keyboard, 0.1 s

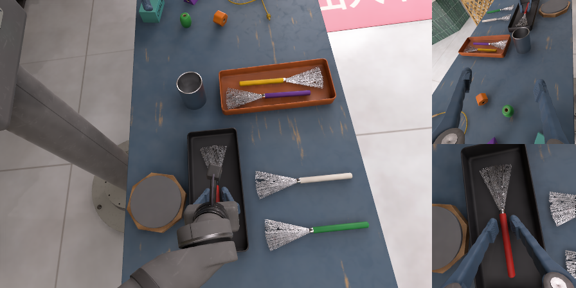R -69 661 129, -3 88 47, 100 0 7, 24. L -187 520 649, 48 56 -68, -86 44 -25, 124. Camera 1484, -10 93 37, 99 11 0

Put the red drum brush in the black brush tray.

R> r8
